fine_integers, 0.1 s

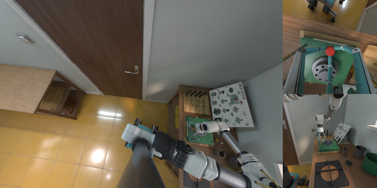R 269 -419 75, 1 0 -100, 100 -5 1, 28, tips 0 -19 198, 18 10 199, -17 11 199. Base. Camera 30 10 1137, 34 15 -93, 39 -92 -1
26947,-41911,7495,22722,21657,72,2757,0,-1949,19834,1792,1025,19854,-1747,1059,19859,0,0,0

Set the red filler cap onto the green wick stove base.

26955,-41862,7377,26586,16694,61,1258,0,-349,19334,-508,-175,18955,553,-441,18959,1,15,1
